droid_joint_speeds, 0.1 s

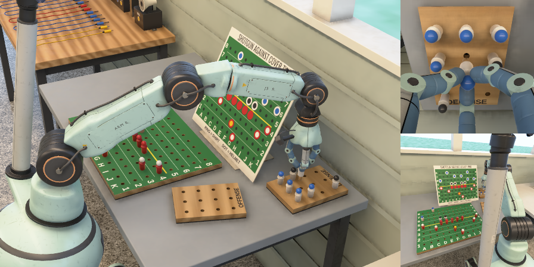R joints 19 44 47 4 78 -79, 605 -207 107, 1 0 -100, 50 86 0, 9, tips 0 -12 145, 11 6 145, -11 6 145. Torso joints 162. Base. Camera -284 -1264 1092, 39 74 -55, 89 -46 1

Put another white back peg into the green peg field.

[0.03, -0.75, 1.25, 0.11, -0.43, -0.01, 0.85, 0.000, 0.000, 0.000, 0.000, 0.000, 0.000, 0.000, 0.000, 0.000, 0.000, 0.000, 0.000, 0.00]
